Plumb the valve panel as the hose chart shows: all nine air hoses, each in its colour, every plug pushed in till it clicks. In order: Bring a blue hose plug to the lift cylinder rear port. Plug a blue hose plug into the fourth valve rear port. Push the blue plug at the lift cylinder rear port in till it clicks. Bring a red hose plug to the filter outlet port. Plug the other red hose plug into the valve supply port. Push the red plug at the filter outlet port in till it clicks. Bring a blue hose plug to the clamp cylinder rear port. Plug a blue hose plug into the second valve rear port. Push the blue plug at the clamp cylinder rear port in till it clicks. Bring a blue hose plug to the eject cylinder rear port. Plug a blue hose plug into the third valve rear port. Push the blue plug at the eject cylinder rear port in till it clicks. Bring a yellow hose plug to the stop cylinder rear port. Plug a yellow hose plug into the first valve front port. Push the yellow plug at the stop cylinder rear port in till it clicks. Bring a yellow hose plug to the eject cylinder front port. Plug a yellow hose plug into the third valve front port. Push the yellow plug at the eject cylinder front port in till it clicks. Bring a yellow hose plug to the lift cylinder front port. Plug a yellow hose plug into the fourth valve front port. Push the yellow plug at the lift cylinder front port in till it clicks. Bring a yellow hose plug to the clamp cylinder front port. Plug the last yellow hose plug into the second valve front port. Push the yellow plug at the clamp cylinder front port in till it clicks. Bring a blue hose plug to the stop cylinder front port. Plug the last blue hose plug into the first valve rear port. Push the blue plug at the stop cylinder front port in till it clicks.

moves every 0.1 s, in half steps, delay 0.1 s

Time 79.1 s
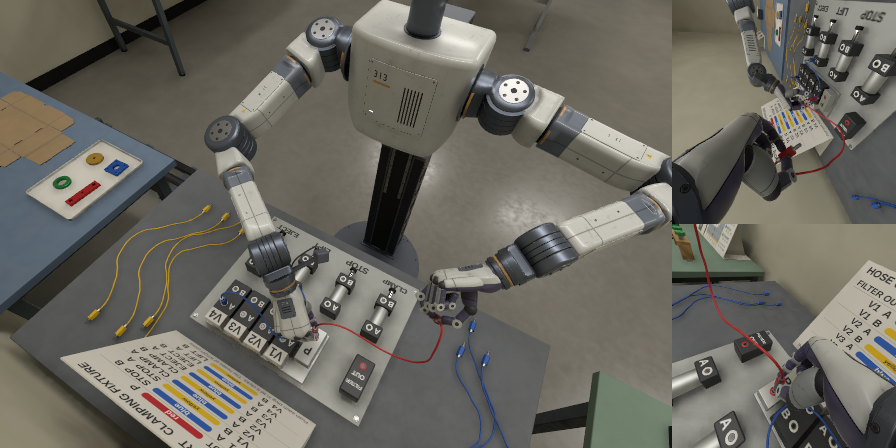C555 R494698313535594502507500400002t514534624i516556625m507545563r490542556l478542551e442649412 L550656302465565433589500454003t520467607i519444607m506455562r490457556l478458551e662620353

L503516497500496500500t499494497i501508495
hold
hold
R500506500 Li502508495
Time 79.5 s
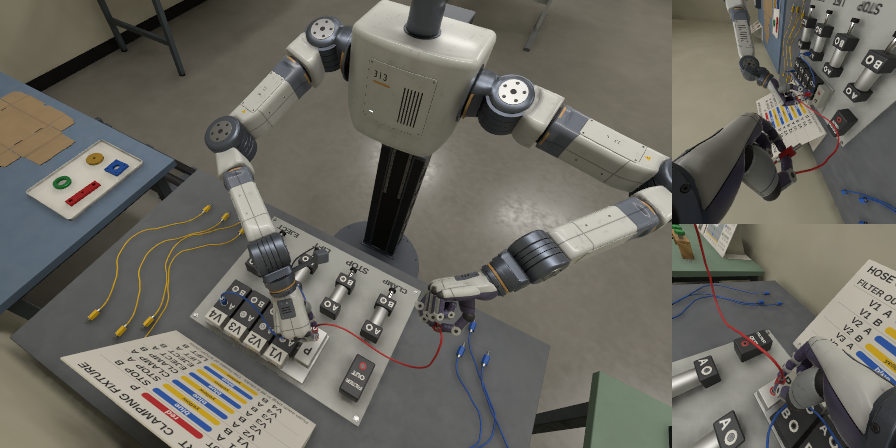C555 R494699313534594502507500400002t514534624i516556625m507545563r490542556l478542551e442649412 L550661301468566432591500458003t519467607i519443607m506455562r490457556l478458551e662620353

R500514500498500500500t507529487i506471485r500501500
R500520500497500497500
R500520500497500497500
R500518500
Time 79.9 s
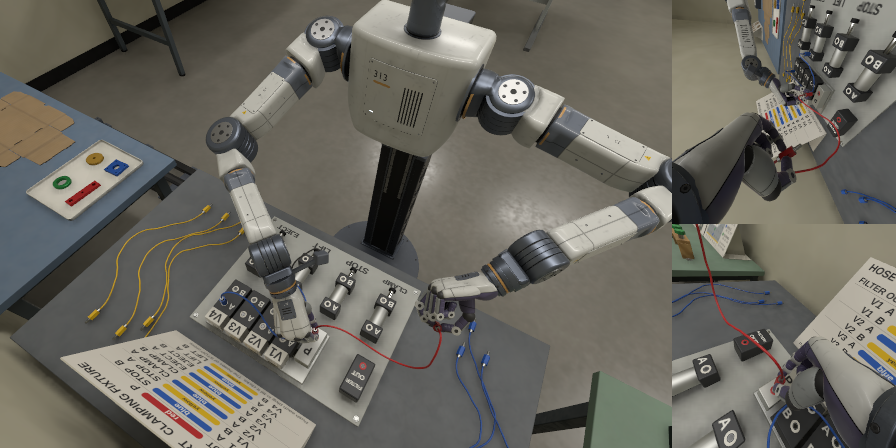C555 R494701313535594501508498400002t516534624i516556625m507545563r490543556l478542551e443650413 L551661301468566432591500458003t519467607i519443607m506455562r490457556l478458551e662620353

R500516500e502502500
R500514500
R500512500
R500514500
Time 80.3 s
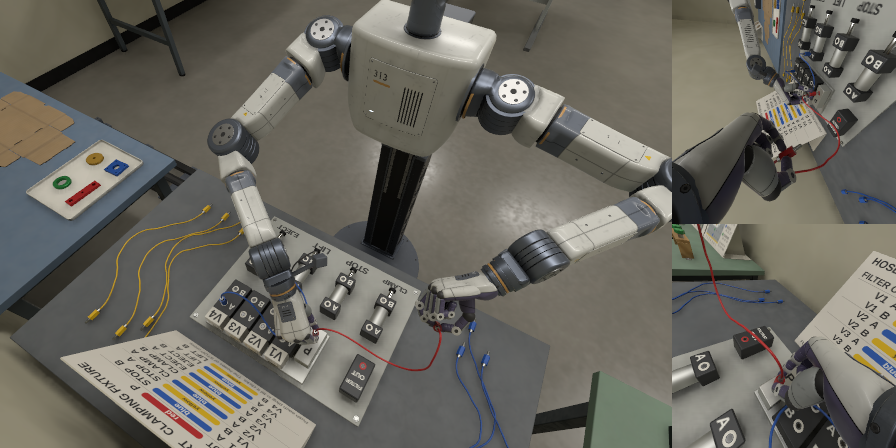C555 R494704313536593501507498400002t517534624i516556625m507545563r490543556l478542551e443651413 L551661301468566432591500458003t519467607i519443607m506455562r490457556l478458551e662620353

R500514502
R500514502
R499516504t502529487
R499520504
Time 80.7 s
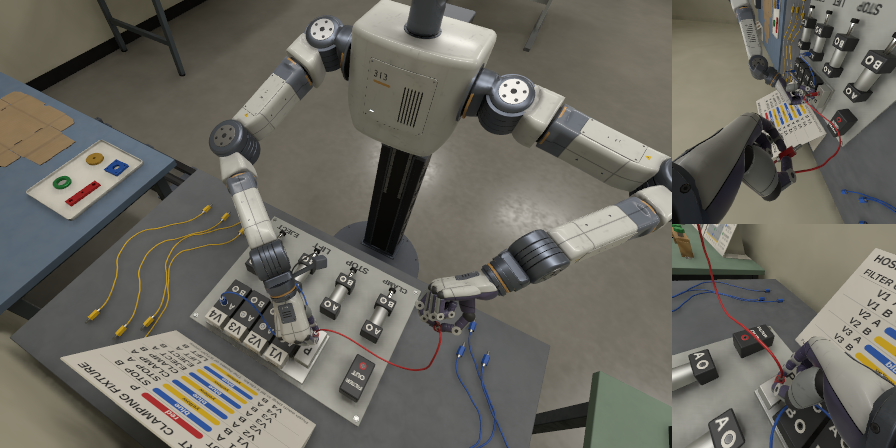C555 R494706313536593500508497400002t518534624i516557625m507545563r490543556l478542551e444652413 L551661301468566432591500458003t519467607i519443607m506455562r490457556l478458551e662620353

R497522503
hold
hold
hold
